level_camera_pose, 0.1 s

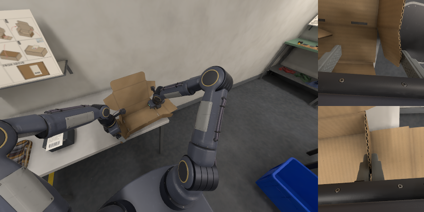R -38 635 562, -20 92 35, 86 0 51, 2. L -236 614 330, 17 98 4, 53 -5 -85, 109. Base. Camera 664, 0 74 67, 100 0 0
R490659391480592535586500551002 L441653332517598504553495415109 B500500500

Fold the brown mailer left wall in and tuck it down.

R491659391480592534586500551003 L439657331517598504553494415109
